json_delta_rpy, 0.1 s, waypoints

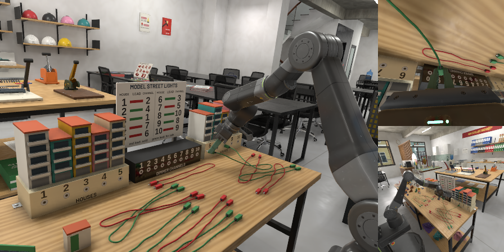R 679 -166 90, 45 23 -86, -45 89 1, 12. Base. Camera 49 663 466, 66 -71 -26, -71 -70 8

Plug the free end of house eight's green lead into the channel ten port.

{"arm": {"position": {"x": 30.8, "y": -6.0, "z": -28.1}, "rotation": {"roll": -0.5, "pitch": -0.6, "yaw": -25.0}, "grip": 0.00}, "base": {"forward": 0.1, "left": 0.2, "turn_left": 0.0}}
